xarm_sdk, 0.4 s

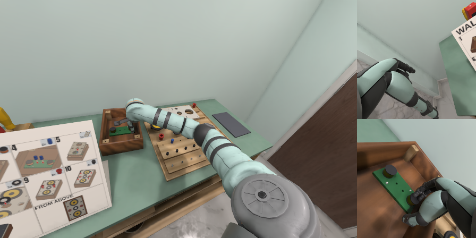R 655 -257 50, -2 1 -100, 97 -26 -2, 42, tips 12 12 105, 18 66 105, 3 68 104. L 476 454 317, 14 2 -99, -97 -20 -14, 61, tips 13 11 103, 13 -89 104, 5 -37 63. Base. Head -43 29. Camera 175 -59 530, 52 -60 -61, -66 -73 16
right.set_servo_cartesian([655.0, -256.7, 49.9, -178.8, -0.2, 74.9])
right.set_gripper_position(446)
right.move_thumb(12.3, 11.8, 104.7)
right.move_index(18.0, 65.8, 104.7)
right.move_middle(3.2, 67.5, 104.3)
left.set_servo_cartesian([476.1, 454.3, 316.7, -172.0, -0.2, -78.2])
left.set_gripper_position(643)
left.move_thumb(12.9, 10.7, 103.2)
left.move_index(13.0, -88.9, 103.9)
left.move_middle(5.0, -36.8, 62.8)
base.move(0.0, 0.0, 0.0)
head.move(-42.9, 28.7)

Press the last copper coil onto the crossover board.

right.set_servo_cartesian([653.9, -257.0, 43.3, -176.2, 0.1, 75.0])
right.set_gripper_position(444)
right.move_thumb(12.4, 12.4, 104.7)
right.move_index(17.9, 67.1, 105.9)
right.move_middle(4.2, 64.6, 106.3)
left.set_servo_cartesian([480.0, 452.9, 316.5, -172.1, -0.1, -78.2])
left.set_gripper_position(644)
left.move_thumb(12.7, 10.8, 103.4)
left.move_index(13.7, -88.7, 104.1)
left.move_middle(5.5, -36.2, 62.9)
head.move(-42.8, 28.7)
